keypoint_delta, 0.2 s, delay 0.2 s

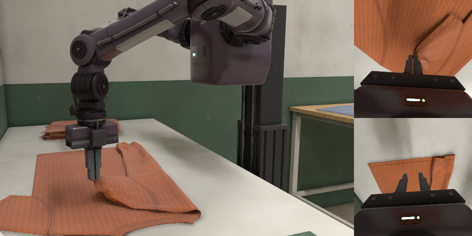R -317 209 1261, 1 100 0, 94 0 34, 30. L -197 263 770, 0 100 0, 82 0 57, 2. Base. Camera 341, 0 16 99, 100 0 0

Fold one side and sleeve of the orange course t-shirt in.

R500500500 L511480499503500505498500497
